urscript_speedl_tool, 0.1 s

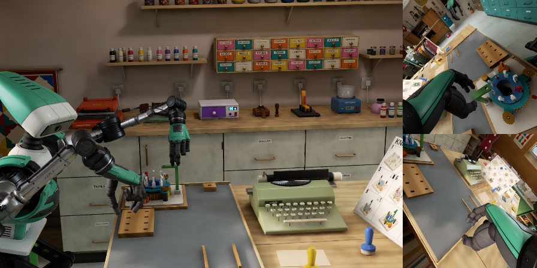R -208 499 1272, -1 100 0, 87 1 49, 30, tips 15 24 124, 24 69 125, 6 69 125, -10 40 66, -22 39 60. L -108 541 1852, 0 100 0, -8 0 100, 28, tips 14 -25 123, 26 -68 126, 5 -68 126, -10 -40 66, -21 -38 59. Base. Camera 701, 0 23 97, 100 2 0

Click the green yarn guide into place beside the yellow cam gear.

speedl(in_tool([0.000, 0.000, 0.000, 0.00, 0.00, 0.00]), a=5) # right
rq_move(177) # right
set_thumb([0.000, 0.000, 0.000]) # right
set_index([0.000, 0.000, 0.000]) # right
set_middle([0.000, 0.000, 0.000]) # right
set_ring([0.000, 0.000, 0.000]) # right
set_little([0.000, 0.000, 0.000]) # right
speedl(in_tool([0.000, 0.000, 0.000, 0.00, 0.00, 0.00]), a=5) # left
rq_move(182) # left
set_thumb([0.010, -0.016, 0.013]) # left
set_index([-0.016, 0.011, -0.006]) # left
set_middle([0.009, 0.006, 0.000]) # left
set_ring([0.000, 0.000, 0.000]) # left
set_little([0.000, 0.000, 0.000]) # left
set_base([0.000, 0.000, 0.00])
